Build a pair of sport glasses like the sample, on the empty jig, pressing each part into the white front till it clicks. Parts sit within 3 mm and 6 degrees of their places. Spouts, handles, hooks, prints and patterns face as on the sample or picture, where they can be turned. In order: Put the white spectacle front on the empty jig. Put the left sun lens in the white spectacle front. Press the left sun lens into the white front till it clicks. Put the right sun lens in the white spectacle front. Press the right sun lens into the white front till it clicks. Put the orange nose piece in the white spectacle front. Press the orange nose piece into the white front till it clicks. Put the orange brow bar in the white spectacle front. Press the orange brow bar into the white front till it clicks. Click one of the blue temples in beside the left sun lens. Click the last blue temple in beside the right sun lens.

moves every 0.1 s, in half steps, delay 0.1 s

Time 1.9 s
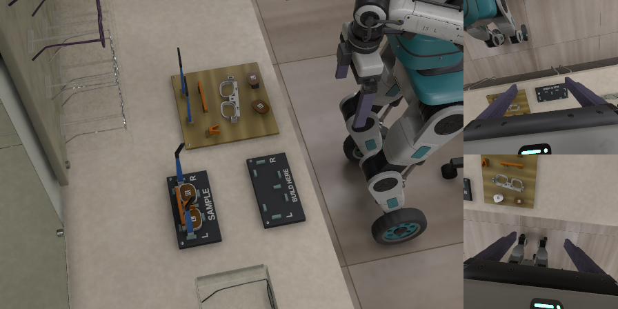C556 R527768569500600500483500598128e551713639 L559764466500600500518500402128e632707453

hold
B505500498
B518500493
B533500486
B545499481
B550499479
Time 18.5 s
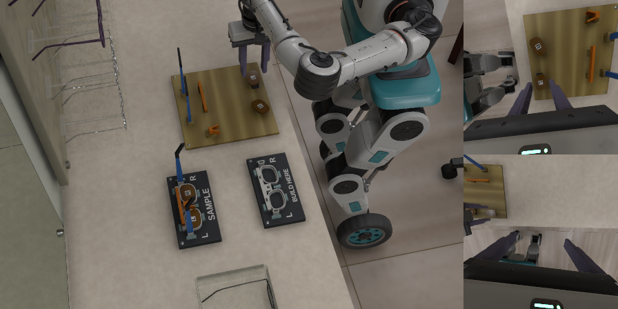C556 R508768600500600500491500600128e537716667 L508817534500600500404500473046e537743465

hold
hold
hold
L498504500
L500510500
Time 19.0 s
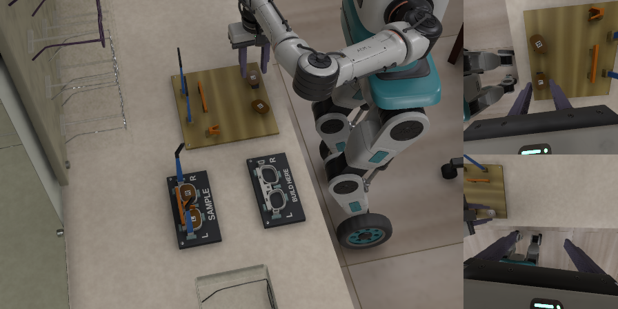C556 R508768600500600500491500600128e537716668 L508818534500600500404500473046e538744465

L500518498
L500524498
L500520500
L500512500
hold
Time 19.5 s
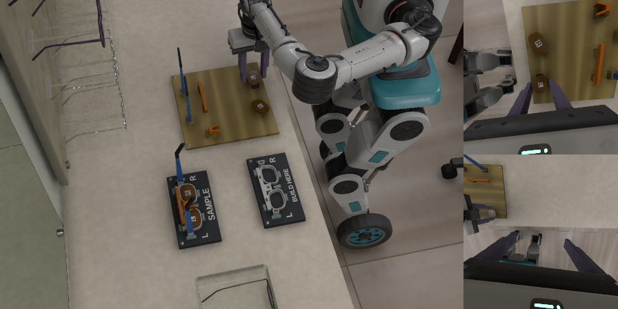C556 R508768600500600500491500600128e537716668 L508822534500600500404500473046e537746465

hold
L500500500500500500486
hold
hold
hold
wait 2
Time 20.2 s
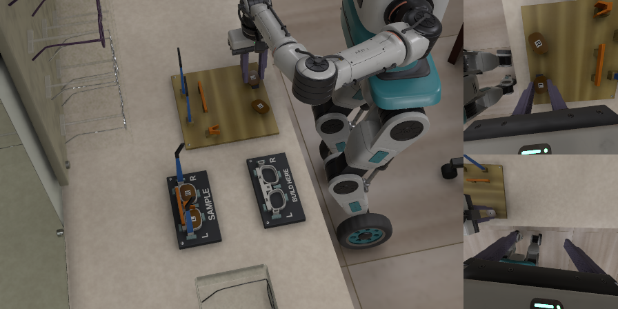C556 R508768600500600500491500600128e537716668 L508823533500600500404500473034e537746465

L500500500500500500496
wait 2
L500490496
L503480488
L504472470
L507468446
L511478419e554490441
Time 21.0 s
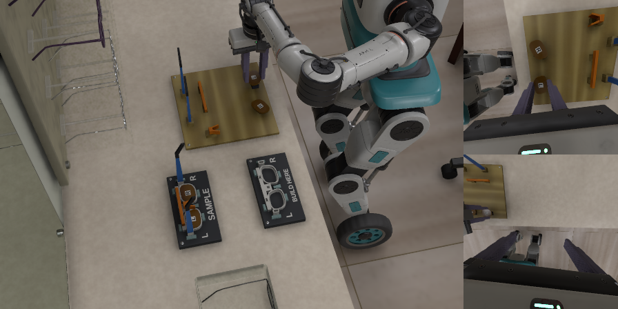C556 R508768600500600500491500600128e537716668 L509818529500600500404500473034e539745462

L512490399500502500500e568498432
L515498387e578508431
L517500383498502500500
L515500381
L515500379498502500500
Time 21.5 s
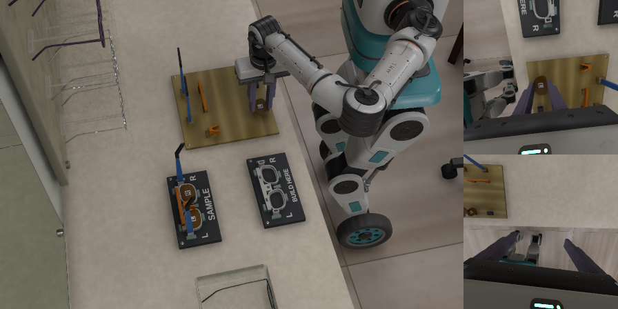C556 R508768600500600500491500600128e537716668 L513816496500600501403500475034e564747440

L515500379
L515500381498502500500
L517500381
L517500381498502500500
L515500383
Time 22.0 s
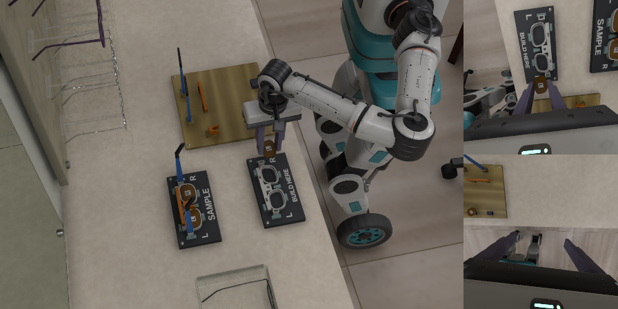C556 R508768600500600500491500600128e537716668 L517816466500600501403500476034e583752433

L515502387498502500500
L512508405
L509516424
L505522450498502500500
L504522474
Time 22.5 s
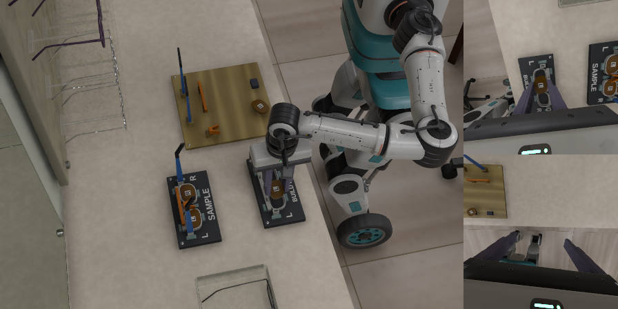C556 R508768600500600500491500600128e537716668 L521818440500600501403500478034e595755431

L501516490
L500510498
hold
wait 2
L500500502
L500502502
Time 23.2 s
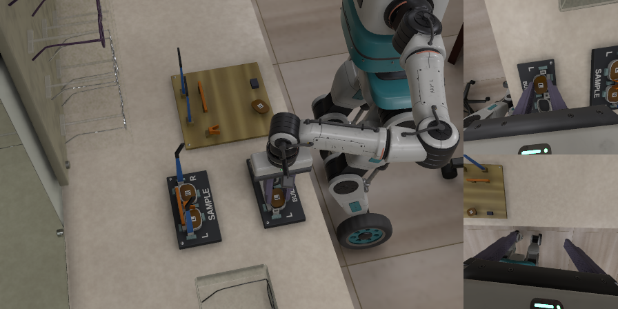C556 R508768600500600500491500600128e537716668 L521822438500600500402500478034e596755431

L500506502
L500508500
hold
L500502500500500500510
L500502500500500500505
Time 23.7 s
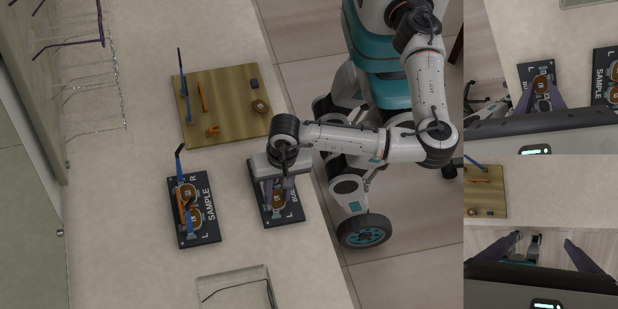C556 R508768600500600500491500600128e537716668 L521823438500600500402500478034e596756431

hold
hold
hold
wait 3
L500494502
L500490502500500500461
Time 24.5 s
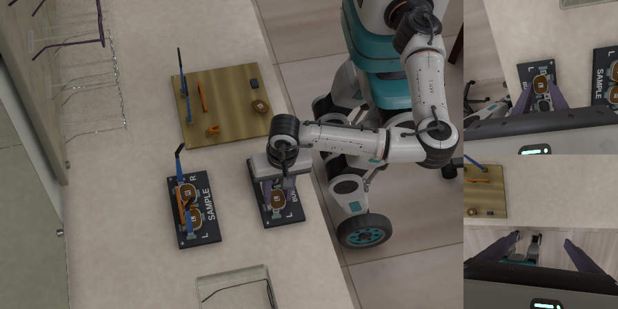C556 R508768600500600500491500600128e537716668 L521823438500600500402500478039e596756431

hold
L500496500
hold
L500502500
L500504500
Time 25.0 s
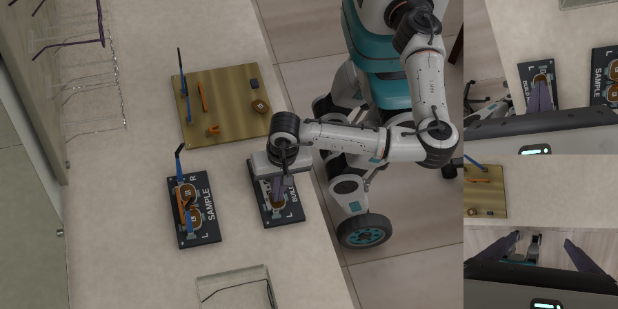C556 R508768600500600500491500600128e537716668 L521821438500600500402500478000e596755431

L500504500
L500506500
L500510500
L500520500
L500528500
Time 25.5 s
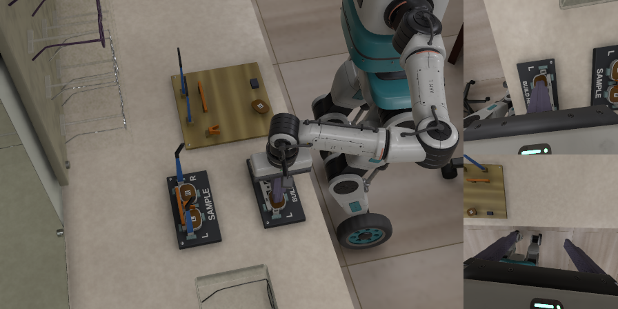C556 R508768600500600500491500600128e537716668 L521823438500600500402500478000e596756431

L500534498
L502538498
hold
L502538498
hold
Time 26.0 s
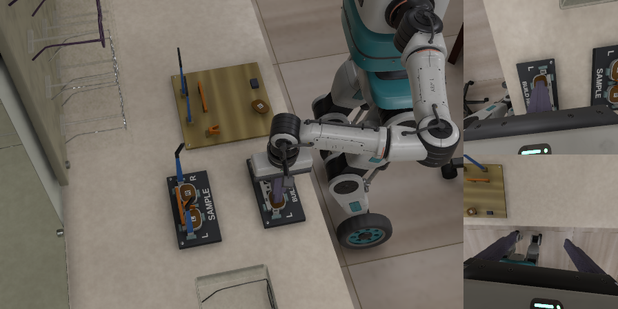C556 R508768601500600500491500600128e537716668 L521823438499600500402499478000e596756431

hold
L500512500
L500484504
L497442520500496500500
Re500498498 L495412544500492502540e488480501
L494434574500488500540e476478503
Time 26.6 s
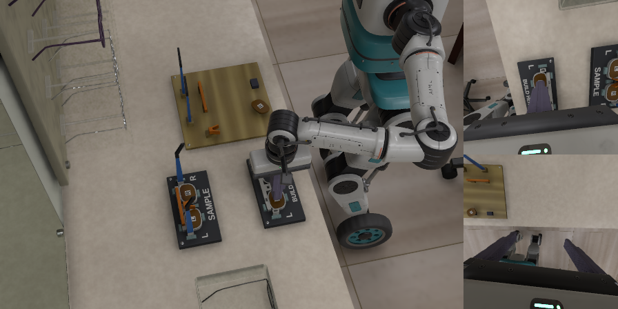C556 R508768600500600500491500600128e537716667 L520815441500600500403500476000e594754431

L488472597500482500540e462482506
L485496613500480498540e453480507
L485500619502480500535
L485498621502478500500
L487500621502478500500
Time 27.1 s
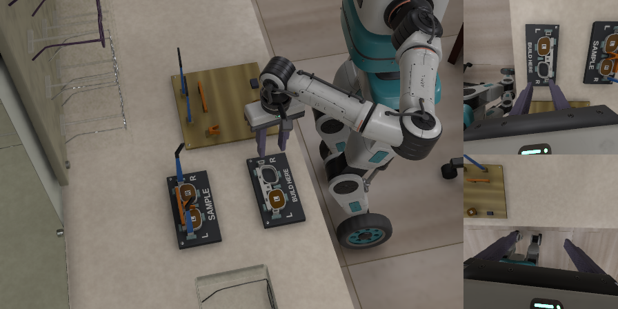C556 R508768600500600500491500600128e537716667 L517809467500600499408499462045e584750433

L487502621502478500500
L485506617502478500500e420478537
L485516609502480500500e423480541
L488528593502484500500
L492534564502488500500
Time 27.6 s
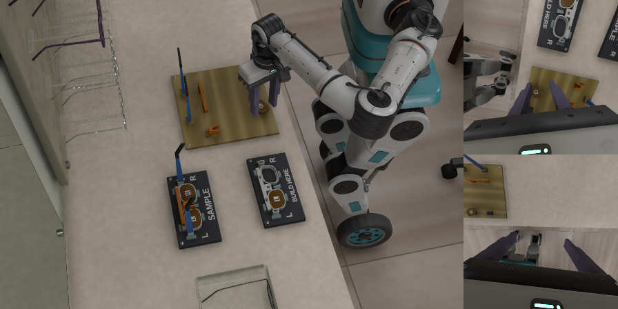C556 R508768600500600500491500600128e537716667 L514810499500600499417499444045e562744442

L496534534
L499524512502498500500
L500512502
hold
hold
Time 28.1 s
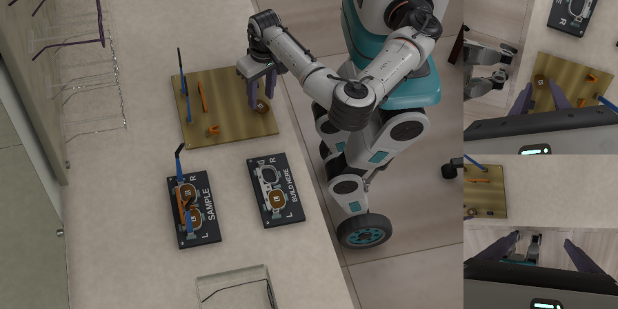C556 R508768600500600500491500600128e537716667 L513817509500600499421500439045e555745447

hold
L500504500
L500510500
L502520498
L502526498
L500520500
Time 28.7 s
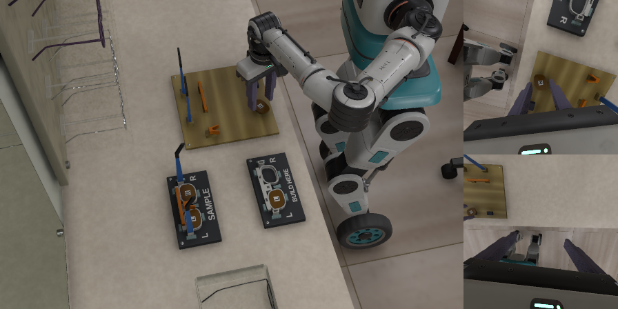C556 R508768600500600500491500600128e537716667 L513820508500600500421500439045e555747447

L498512500
hold
L500502500
L500500500500500500486
hold
hold
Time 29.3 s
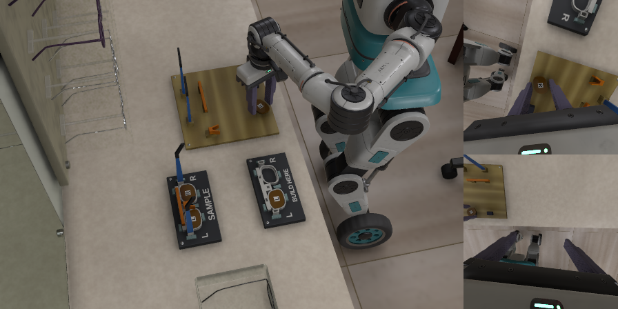C556 R508768600500600500491500600128e537716667 L513823508500600500421500439045e554748447

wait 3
L500500500500500500497
L500500500500500500497
L500500500500500500497
L500500500500500500497
hold
L500496498
L503480488500502500500
L504460470500506500500
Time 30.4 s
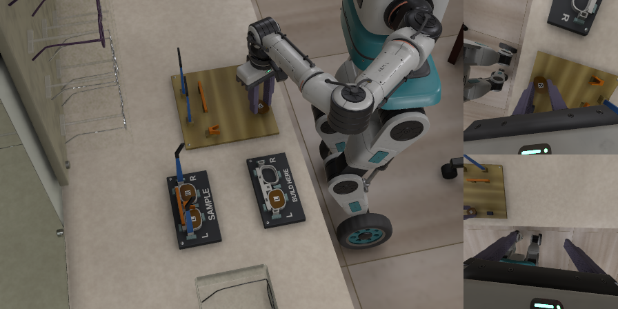C556 R508768600500600500491500600128e537716667 L513823508500600500421500439034e554748447

L504440436500516500500
L506432402500522500500e575486458
L511452386500526500500e583496459
L511480380500528500500
L509504378498528500500
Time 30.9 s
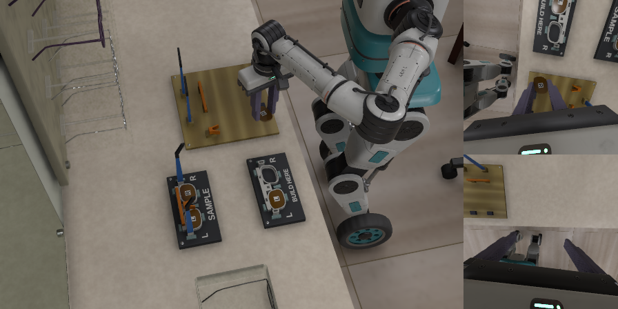C556 R508768600500600500491500600128e537716668 L514809488500600500412500453034e570746438

L509520380498528500500
L508542394498526500500
L507556414498522500500
L503552448498514500500
L501538478
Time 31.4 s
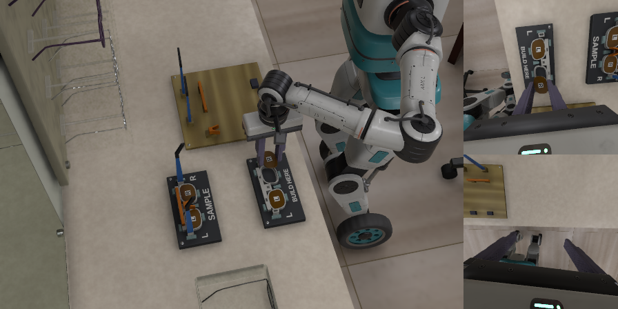C556 R508768600500600500491500600128e537716668 L517816458500600501403500476034e587753432

L500520494
L500508500
L500502502
hold
hold
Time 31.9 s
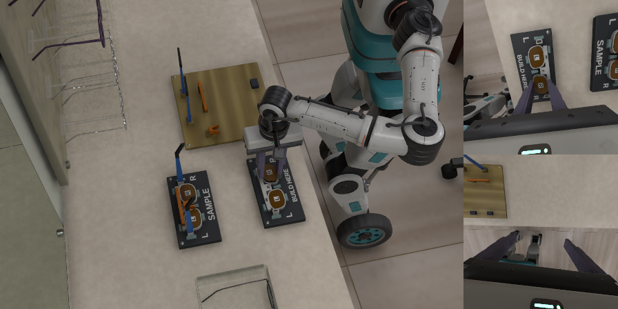C556 R508768600500600500491500600128e537716668 L517822455500600500403500478034e588754432

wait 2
L500502500
L500506500500502500500
L500508502
hold
L500502500500500500505
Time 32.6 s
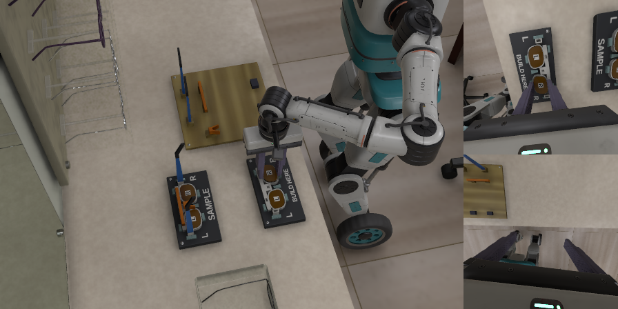C556 R508768600500600500491500600128e537716668 L517823456500600500402500479034e588754432

hold
hold
hold
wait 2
L500496500
L500492500500500500461
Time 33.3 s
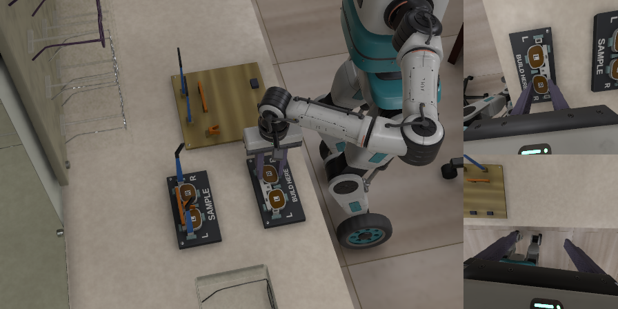C556 R508768600500600500491500600128e537716668 L517823456500600500402500479039e588754432

L500492500
hold
hold
L500502500
hold
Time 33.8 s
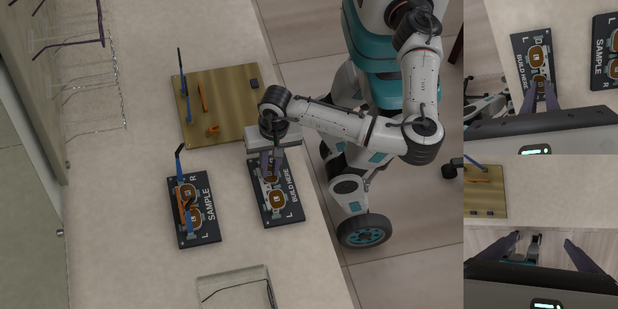C556 R508768600500600500491500600128e537716668 L517822455500600500402500479007e588754432

L500504500
L500506500
L500510500
L500520500
L500528500
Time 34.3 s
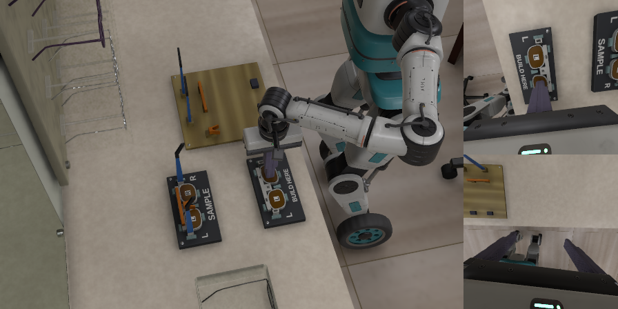C556 R508768600500600500491500600128e537716668 L517823456500600500402500479000e588754432

L502532500
L502538500
hold
hold
L500512500
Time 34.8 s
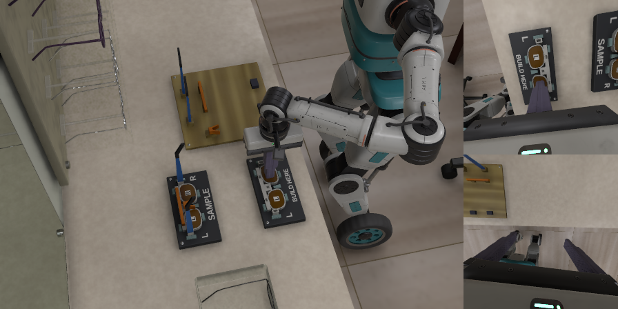C556 R508768600500600500491500600128e537716668 L517823455499600500402499479000e588754432

L498484504500504498500
L485446513500518500500e484478505
L470416526500534502500
L452436539500556500500
L435474552500574498526
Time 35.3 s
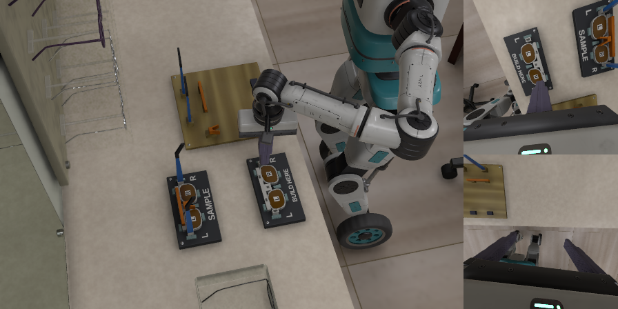C556 R508768600500600500491500600128e537716667 L512811460499600500400499498000e584751433

L426494558500582500500
L426500560500584502500
L428500562500586502500e421486541
L426502562500586500500e423488547
L428508558500584500500e429496550
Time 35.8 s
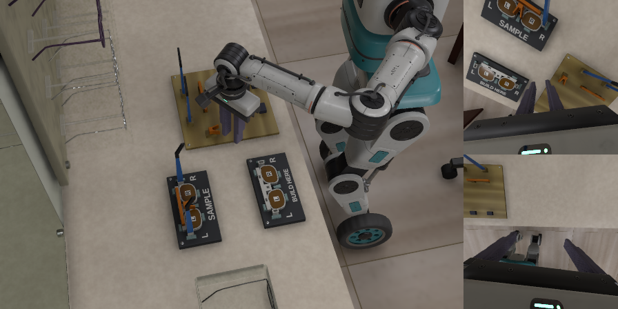C556 R508768600500600500491500600128e537716668 L492809476500600500429500570026e562746442

L433518554500578502500e435504550
L447526541502560502500
L466530526502540502500
L485526513500520502500
L496516504500506502500
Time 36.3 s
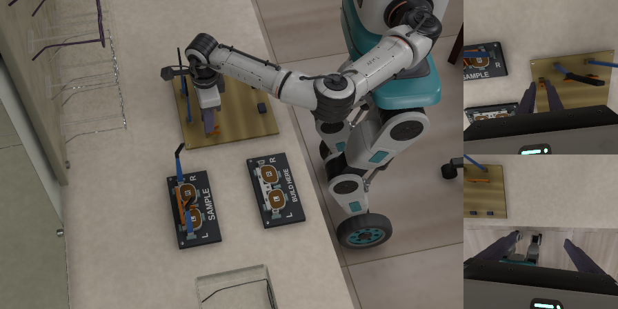C556 R508768600500600500491500600128e537716667 L478816488501600500479500598026e545748455

hold
hold
hold
L498504500
L498510500
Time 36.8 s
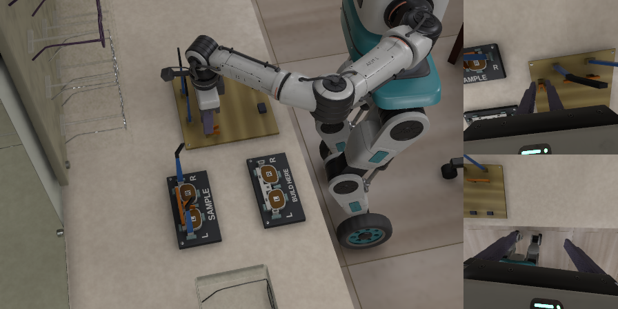C556 R508768600500600500491500600128e537716668 L478817487500600500479500598026e545749454

L500518500
L502524500
L502520500
L500512500
hold
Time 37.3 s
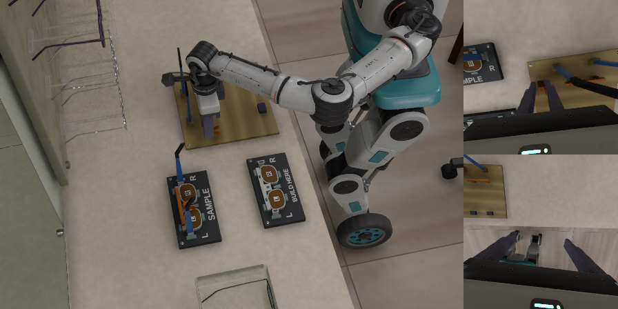C556 R508768600500600500491500600128e537716668 L478822487500600500479500598026e545751454

L500502500
L500500500500500500484
hold
hold
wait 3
L502476496
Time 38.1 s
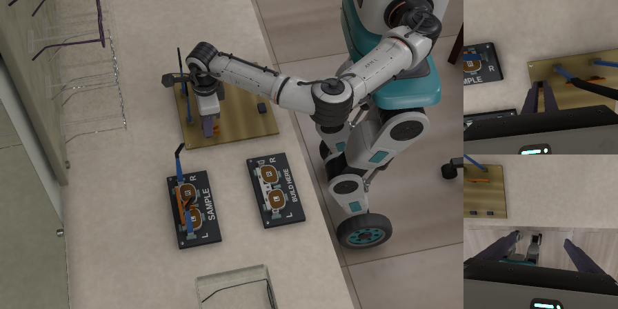C556 R508768600500600500491500600128e537716668 L478822487500600500479500598013e545751454

L511450489
L532426464e532468474
L554420439e559466455
L569444420
L576476410
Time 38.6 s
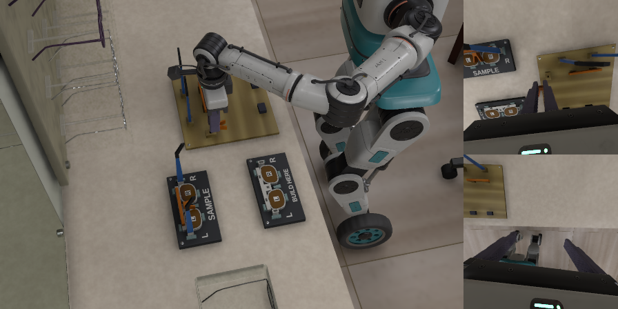C556 R508768600500600500491500600128e537716668 L485807480499600500479500598013e553745448

L578496407
L578506409
L577524413500498498500
L571544418
L552556439
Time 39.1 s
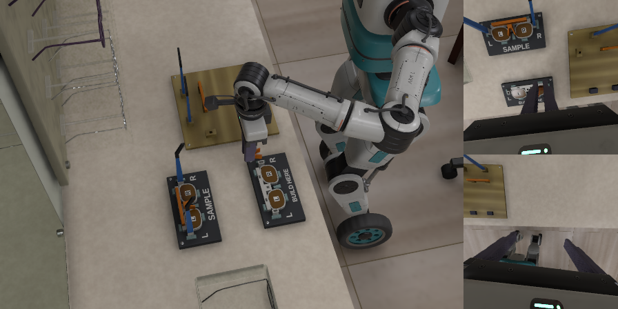C556 R508768600500600500491500600128e537716668 L508808453500600501478499598013e583751433

L530554464
L513536485498500500500
L502518496
L500506500
hold
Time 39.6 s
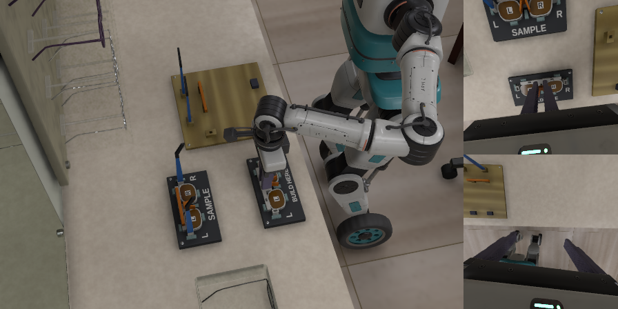C556 R508768600500600500491500600128e537716668 L514818445500600500478500598013e588754432

hold
L498502502
L498506502
L500514500
L500518500
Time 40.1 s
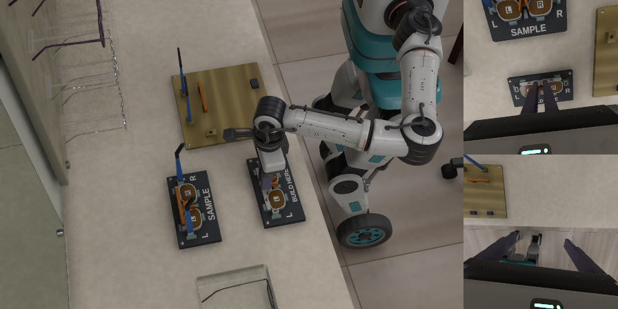C556 R508768600500600500491500600128e537716668 L514819446500600500478500598013e587754432

L500516500500502500500
L500508500
L500504500
hold
hold
L500504500500500500509
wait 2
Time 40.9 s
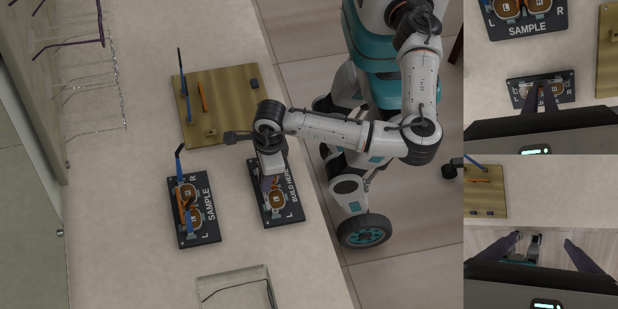C556 R508768600500600500491500600128e537716668 L514821446500600500479500598013e588754432

hold
hold
hold
L500494500
L502488500
